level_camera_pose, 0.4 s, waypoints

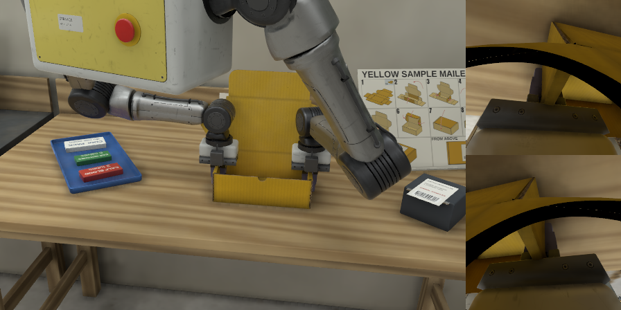R 209 578 1123, 1 100 0, 99 -1 -11, 9. L -25 578 1149, 0 100 0, 99 0 -11, 9. Base. Camera 608, 1 41 91, 100 -2 0
R552645531501600500599499489009 L494645537500600500599500489009 B500500500

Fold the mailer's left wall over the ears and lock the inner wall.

R552645531501600500599499489045 L494645537500600500599500489045
